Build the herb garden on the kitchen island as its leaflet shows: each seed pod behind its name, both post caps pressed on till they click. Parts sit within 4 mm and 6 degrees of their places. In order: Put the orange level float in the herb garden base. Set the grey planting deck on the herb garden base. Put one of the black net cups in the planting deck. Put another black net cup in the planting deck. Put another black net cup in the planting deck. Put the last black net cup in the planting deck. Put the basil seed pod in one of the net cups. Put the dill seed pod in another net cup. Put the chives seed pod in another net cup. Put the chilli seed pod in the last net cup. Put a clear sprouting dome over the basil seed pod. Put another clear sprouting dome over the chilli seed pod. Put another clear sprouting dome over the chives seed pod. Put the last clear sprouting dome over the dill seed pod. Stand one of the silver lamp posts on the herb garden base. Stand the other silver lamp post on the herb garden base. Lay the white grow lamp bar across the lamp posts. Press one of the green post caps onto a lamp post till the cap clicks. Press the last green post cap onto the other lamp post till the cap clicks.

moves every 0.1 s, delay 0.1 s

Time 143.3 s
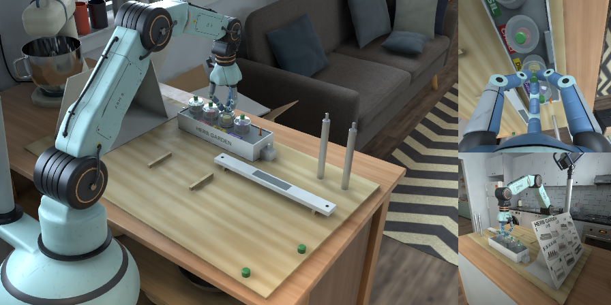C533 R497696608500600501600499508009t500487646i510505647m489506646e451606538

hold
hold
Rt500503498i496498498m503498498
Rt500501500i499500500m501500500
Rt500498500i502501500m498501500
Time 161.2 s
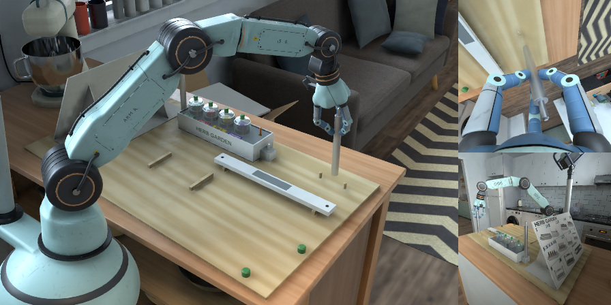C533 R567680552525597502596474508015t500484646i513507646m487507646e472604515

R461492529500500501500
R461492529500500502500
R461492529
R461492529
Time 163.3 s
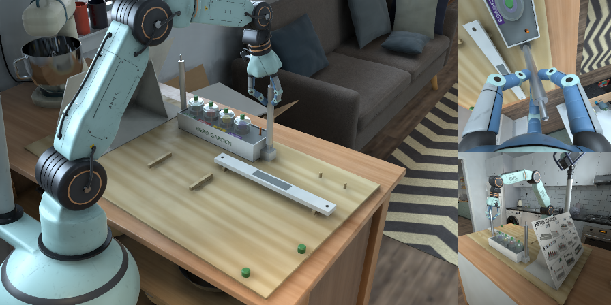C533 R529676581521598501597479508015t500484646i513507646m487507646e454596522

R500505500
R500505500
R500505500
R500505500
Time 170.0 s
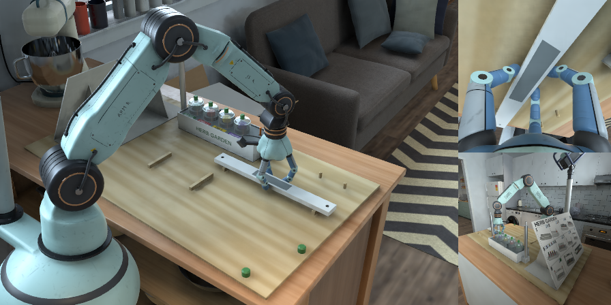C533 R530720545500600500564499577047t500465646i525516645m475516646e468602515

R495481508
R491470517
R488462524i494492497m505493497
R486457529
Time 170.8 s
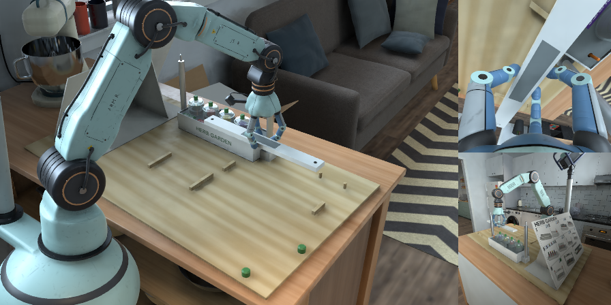C533 R521691563501600500564499577044t500465646i522516645m479516645e454593516

R485456530501500500500
R485456530
R484456531
R482460535i497491498
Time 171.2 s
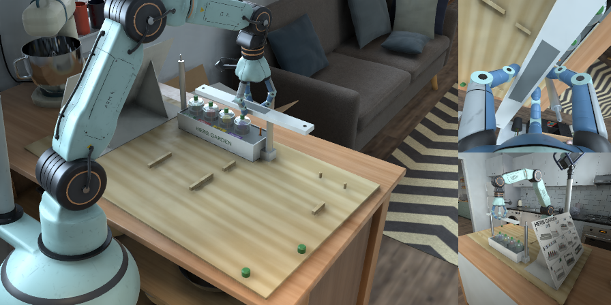C533 R514671576501600501564498577044t500465647i522516645m478516644e450592518

R480467539m502492499
R478476543
R476484545
R475492546
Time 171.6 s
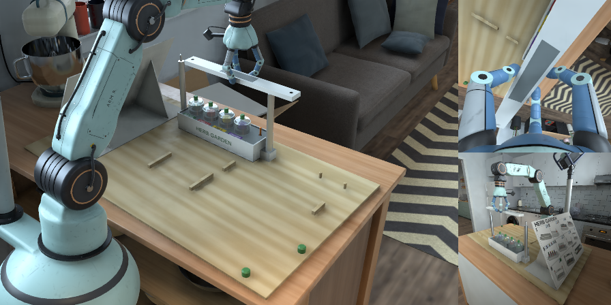C533 R505658594501600501564499577044t500465647i522516645m478516645e449597527

R476498543
R482504531
R489506519501500500500i498491498m502491498
R495504509
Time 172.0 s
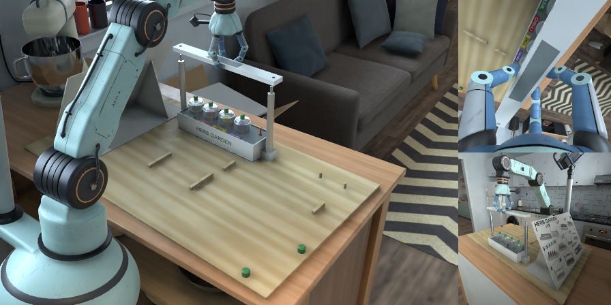C533 R496658610502600500564499577044t500465647i522516645m478515645e448603536

hold
hold
hold
hold
R503504501499500501500i499491498m501491498
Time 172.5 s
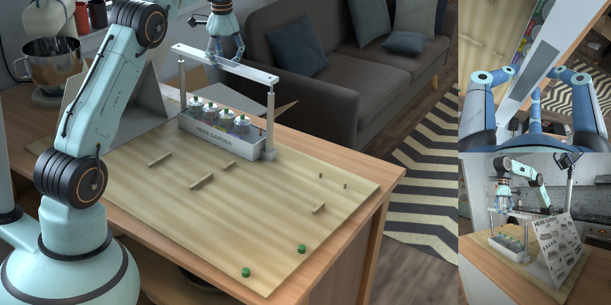C533 R495659612502600501564498577044t500464647i522515645m478515645e448603537

R505508502497500502500
R504506501
hold
R500499499
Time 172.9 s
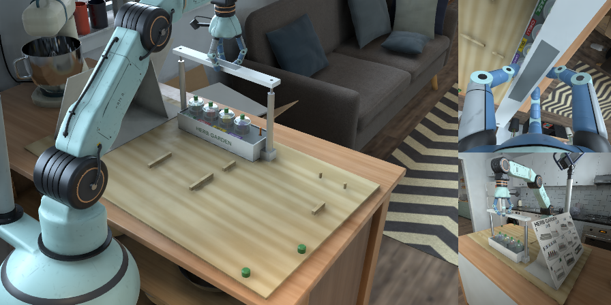C533 R497661612500600498564501577044t500464647i522515645m478515645e450606539

hold
Rt500514496i500491498m500492498
hold
hold
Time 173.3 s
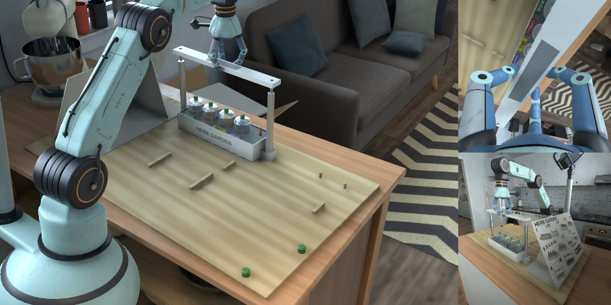C533 R497661612500600499564501577044t500464647i523515645m478515645e450606539

R499502500
R499505501
R499507501
R500508500
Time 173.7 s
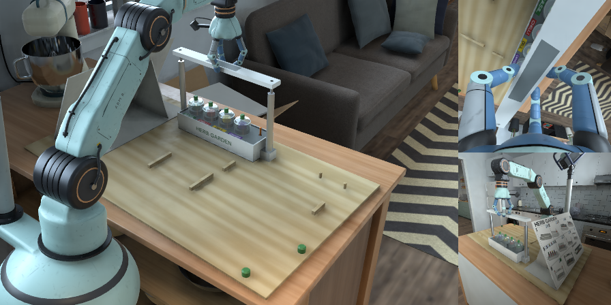C533 R497663612500600498564501577044t500464647i523515645m478515645e450606539

R500508500
R500509500m499491499
R500508500
R500506500
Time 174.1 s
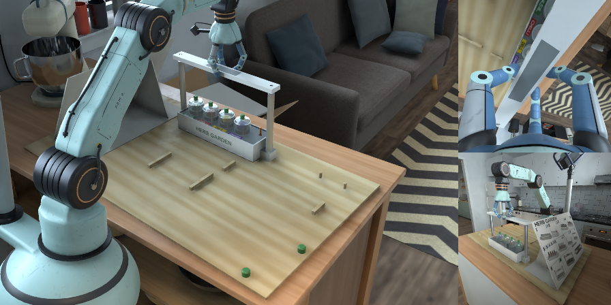C533 R497667612500600499564501577044t500464647i523515644m478515645e450606539

R500503500
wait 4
Rt500507498i500496499m500496499
Rt500501500i499500500m501500500
Rt500498500i502501500m498501500
Rt500496500i504502500m496502500
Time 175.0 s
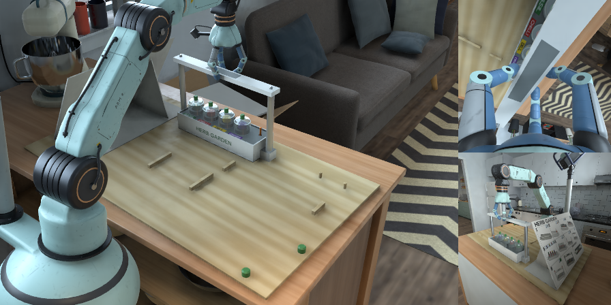C533 R497668612500600498564501577045t500463647i522516644m478515645e450606539

R500501500t500495500i509504501m490504501
Rt500495499i511504501m489504501
R500500500t500499500i508503502
Rt500502500m496501501
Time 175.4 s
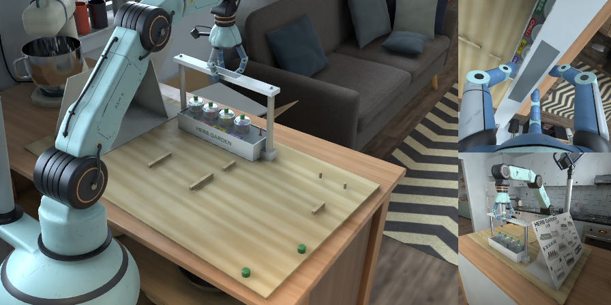C533 R497668612500600499564501577062t500457646i531519645m469519646e450606539

R500493499t500512500i492494501m509494501
R499480498t500512500m509494501
R499467492t500512500i490493500m510494500
R501459484t500503499i497498499m503498499
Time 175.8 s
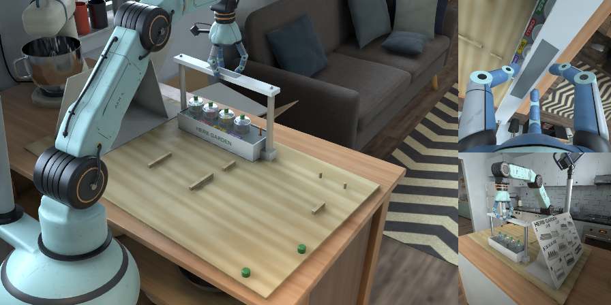C533 R496662612500600499564501577047t500468647i527516647m473515647e450605538

R505466471t500507498i492495497m508495497
R512488459t500505500i497498500m503498500
R516507452t500504499i496498499m504498499
R517518452t500505499i493496498m507496498
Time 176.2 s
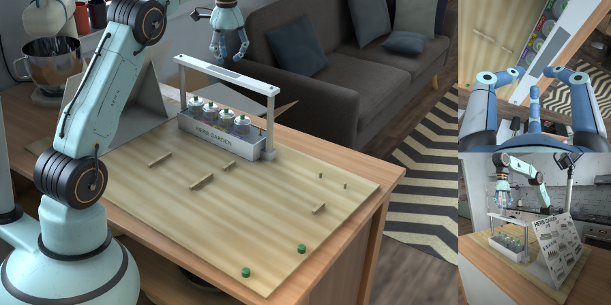C533 R500653597500600499564501577033t500475646i521512645m479512645e448595526

R517523454t500500501i499500500m501500500
R518525454t500504500i496498499m504498499
R518525453t500499500i501501501m499501501
R517524454t500499501i503502502m497502502
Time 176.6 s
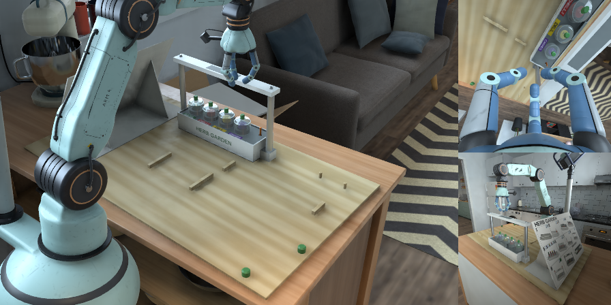C533 R508663577499600499564501577026t500478646i517510645m483510645e446589515

R517524454t500498501
R518525454
R518525455
R518524454
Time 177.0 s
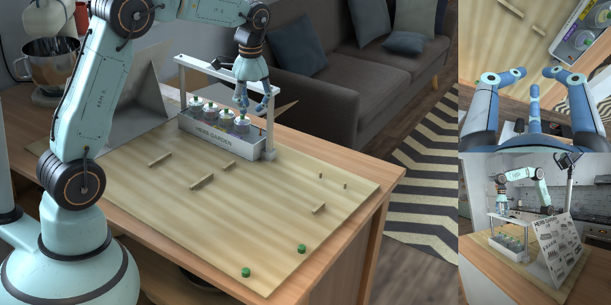C533 R515674556499600499564501577032t500476647i520512647m480512647e447587508

R517523454500500499500
R517525453
R517525454
R518524455
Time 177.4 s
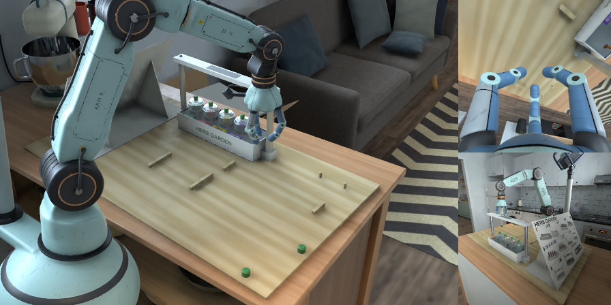C533 R524686534499600500564500577032t500476647i520512647m480512647e450587503

R518524455
R518525455
R518525454
R517524454
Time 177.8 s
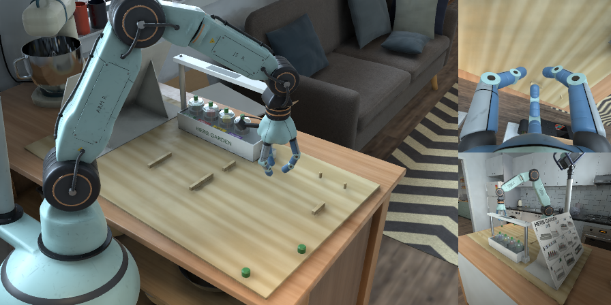C533 R531695516499600500564500577032t500476647i520512647m480512647e458589499

R517524454
R518525453
R518525454
R518524454
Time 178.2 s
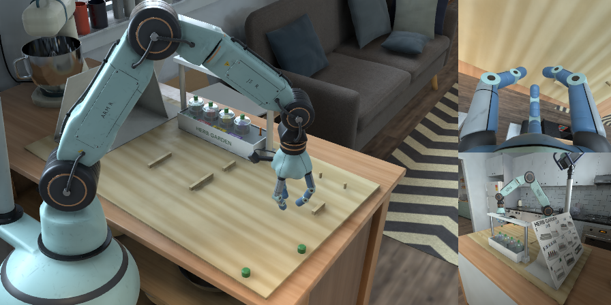C533 R538706496499600501564500577032t500476647i520512647m480512647e468594493

R515522460
R511520470
R506514483
R503507493
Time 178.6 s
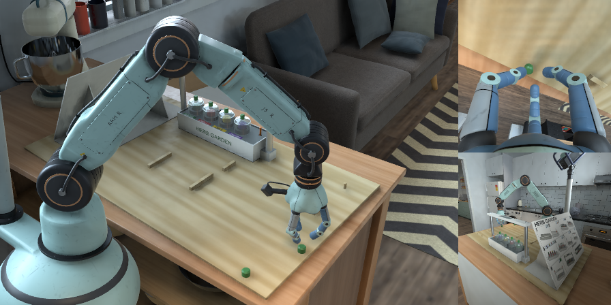C533 R544715480499600501564500577032t500476647i520512647m480512647e475600487

hold
hold
hold
hold
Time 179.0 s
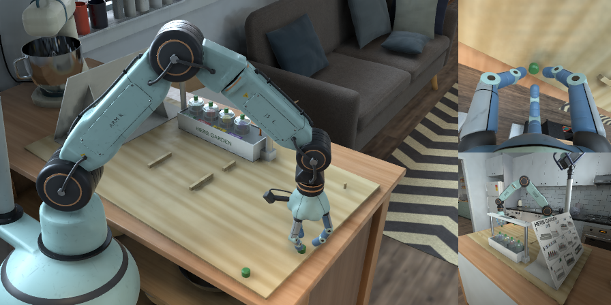C533 R544716480500600500564500577032t500476647i520512647m480512647e476600487

R499501500
R498502500
R497504500
R497505500
R497505500
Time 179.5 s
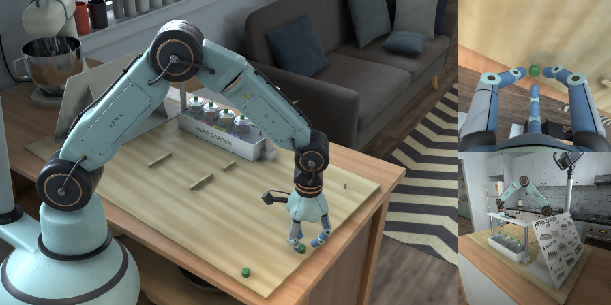C533 R543718480500600500564500577032t500476647i520512647m480512647e476600487

R498505500
R499505500
R500505500
R500505500
